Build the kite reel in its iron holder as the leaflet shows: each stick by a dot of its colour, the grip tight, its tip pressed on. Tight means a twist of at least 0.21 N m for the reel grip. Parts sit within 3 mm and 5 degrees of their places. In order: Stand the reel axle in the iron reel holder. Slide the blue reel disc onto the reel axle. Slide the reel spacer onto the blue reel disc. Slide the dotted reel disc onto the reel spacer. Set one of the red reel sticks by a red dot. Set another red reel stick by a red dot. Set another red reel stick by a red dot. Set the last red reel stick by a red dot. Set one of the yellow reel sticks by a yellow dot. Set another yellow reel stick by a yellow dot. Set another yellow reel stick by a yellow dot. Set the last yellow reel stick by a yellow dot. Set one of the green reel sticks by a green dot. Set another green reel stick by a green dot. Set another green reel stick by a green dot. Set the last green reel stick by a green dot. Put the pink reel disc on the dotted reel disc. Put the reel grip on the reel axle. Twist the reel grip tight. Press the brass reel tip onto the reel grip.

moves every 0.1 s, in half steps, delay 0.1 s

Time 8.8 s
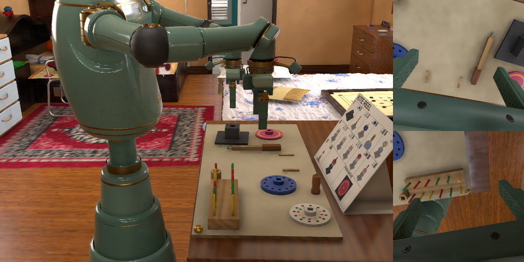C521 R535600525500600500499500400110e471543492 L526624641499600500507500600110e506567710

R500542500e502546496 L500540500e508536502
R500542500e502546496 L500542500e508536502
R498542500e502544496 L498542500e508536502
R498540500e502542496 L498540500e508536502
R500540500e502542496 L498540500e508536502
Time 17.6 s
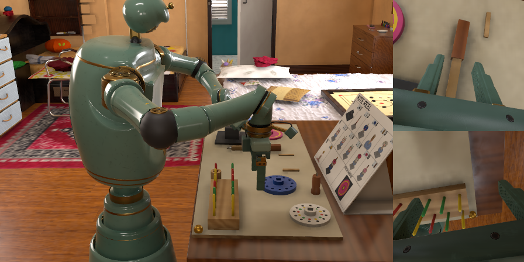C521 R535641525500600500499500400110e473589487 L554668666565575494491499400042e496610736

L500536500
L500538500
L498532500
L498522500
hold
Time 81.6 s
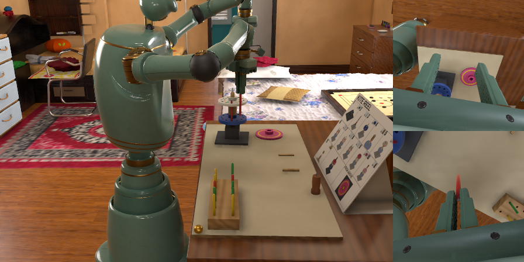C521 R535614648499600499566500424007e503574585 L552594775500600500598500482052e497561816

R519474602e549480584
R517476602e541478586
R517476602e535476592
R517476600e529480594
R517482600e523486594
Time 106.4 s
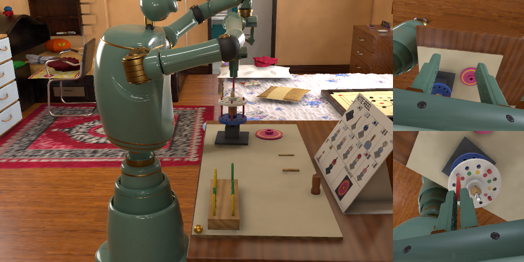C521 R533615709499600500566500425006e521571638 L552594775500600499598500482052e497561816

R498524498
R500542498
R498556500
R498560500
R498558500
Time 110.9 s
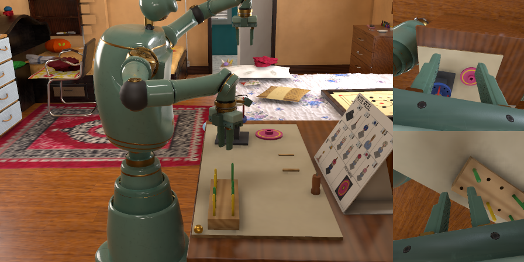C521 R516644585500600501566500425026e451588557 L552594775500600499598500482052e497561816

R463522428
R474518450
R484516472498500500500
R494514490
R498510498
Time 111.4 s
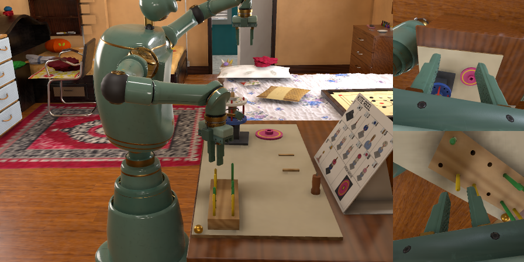C521 R509650571500600500566500425026e438583557 L552594775500600499598500482052e497561816

R500506500
hold
hold
hold
R498514502
R496528504
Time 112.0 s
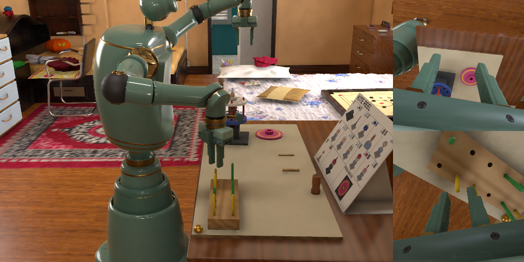C521 R509651570500600500566500425026e438583557 L552594775500600500598500482052e497561816

R498530502
R500522500
R498512500
hold
hold
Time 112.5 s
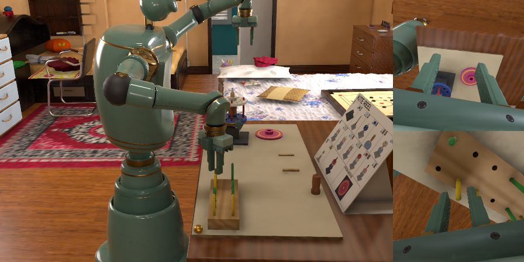C521 R508657571500600500566500425026e439584557 L552594775500600500598500482052e497561816

R500498500500500500474
hold
hold
hold
R500496500
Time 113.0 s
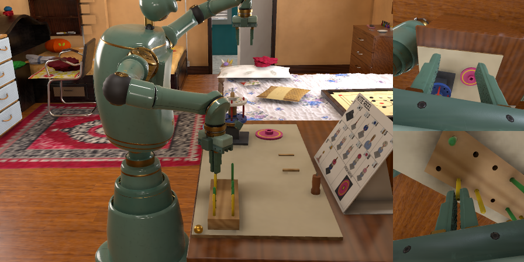C521 R508657571500600500566500425007e439584557 L552594775500600500598500482052e497561816

R500476500
R500454502
R504440512
R514438528
R530450556
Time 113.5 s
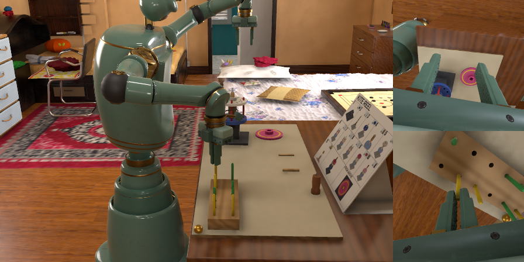C521 R509649572501600500566500425007e438582557 L552593775500600500598500482052e497561816

R543462580
R549468590
R549470594
R545470594
R543468594e596514523
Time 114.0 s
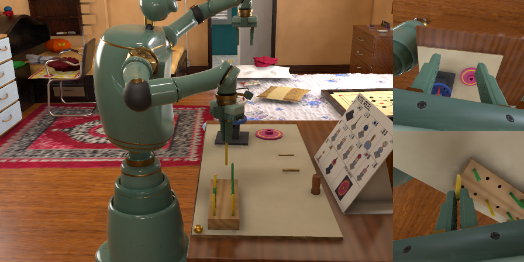C521 R519638592500600500566500425007e455590558 L552594775500600500598500482052e497561816

R539468594
R535468596
R529470598
R525468600
R519468600
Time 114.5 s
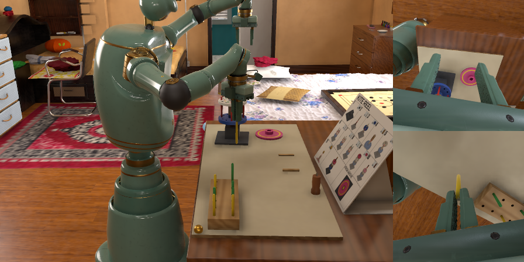C521 R530629618500600499566500425006e481591567 L552594775500600500598500482052e497561816

R515466602
R511468602
R507468602
R505468602e563470571
R505468602e557474574
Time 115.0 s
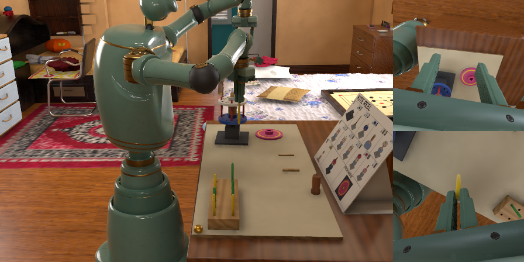C521 R533621646500600499566499425006e502582583 L552594775500600500598500482052e497561816

R507468602e553472582
R507468604
R507468600
R505470594
R503478580
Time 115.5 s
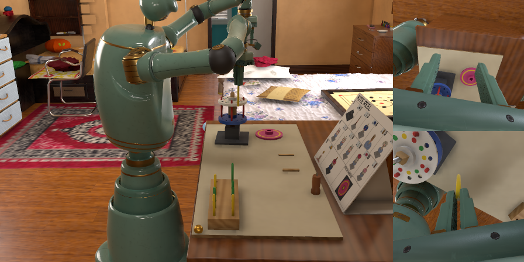C521 R535612673500600499566500425006e515573606 L552594775500600500598500482052e497561816

R502490556e514498550
R502500530
R500510512
R500510502
hold
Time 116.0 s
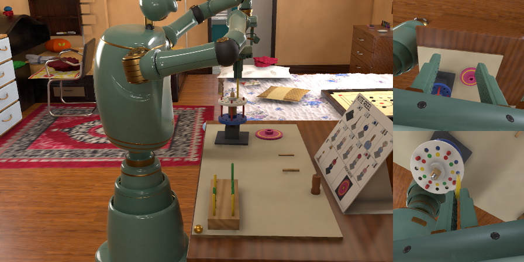C521 R536610687500600500566500425006e519571618 L552594775500600500598500482052e497561816

hold
R498500500
hold
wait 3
R498508498502500498500
R498516498
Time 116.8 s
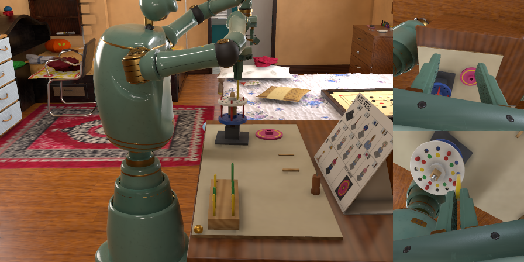C521 R536611687500600500566500425006e519572618 L552594775500600499598500482052e497561816

R498520500
R500518500
R500518500
R498522500
R498540500
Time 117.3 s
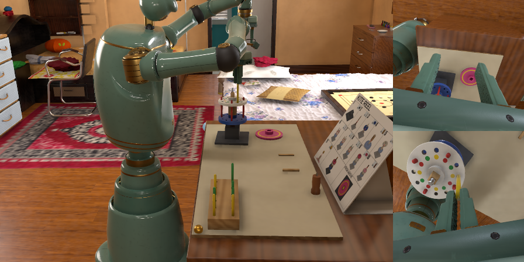C521 R536616687501600501566500425006e520576617 L552594775500600499598500482052e497561816

R498556498
R498562498e502556496
R500560500
R500544500
R498528500
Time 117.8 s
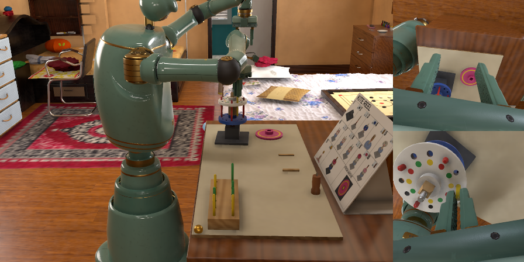C521 R536630686500600501566500425006e520587616 L552594775500600499598500482052e497561816

R498520500
R498518500
hold
R500502500
hold
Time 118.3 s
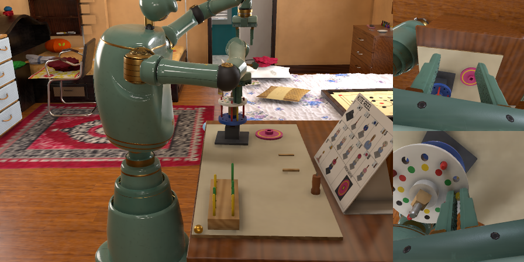C521 R536636687501600501566500425007e520591616 L552594775500600499598500482052e497561816

hold
R498502500500500500514
R498502500500500500509
hold
hold
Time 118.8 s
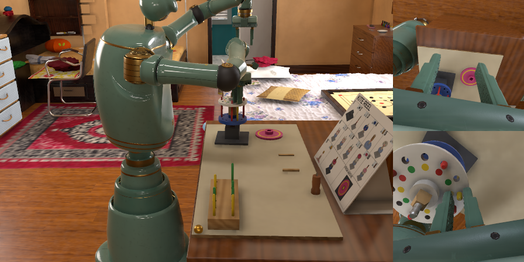C521 R535636687501600501566500425015e520592616 L552594775500600499598500482052e497561816

R500496500
R500476500
R500458492
R496466460e490480464
R493486424e477500430
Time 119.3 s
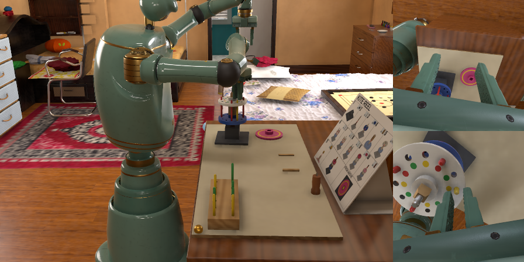C521 R536630685501600501566500425015e520588615 L552594775500600499598500482052e497561816

R491504402e465512412
R491514394e455518406
R491514394e449518412
R489516394e443518416
R491516392e435518419
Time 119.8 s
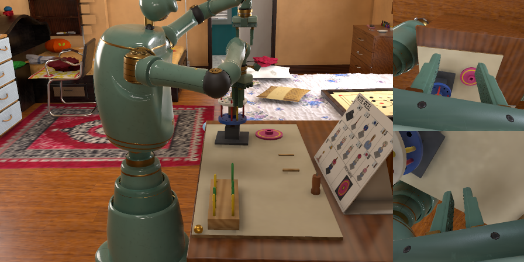C521 R534632659501600501566500425015e510591593 L552594775500600499598500482052e497561816

R489518392e429518423
R487516394498502502500e427514431
R485516392
R483516392
R479516394498500500503
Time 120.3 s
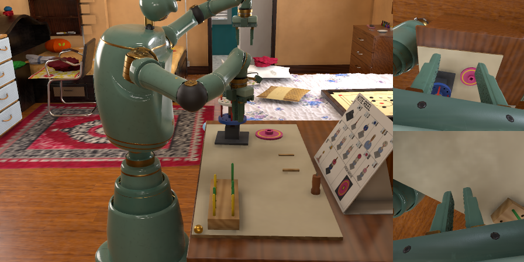C521 R531637630500600501565501424015e491595573 L552594775500600499598500482052e497561816

R475516396
R471514398
R469514396
R465514398500500500505
R463516402
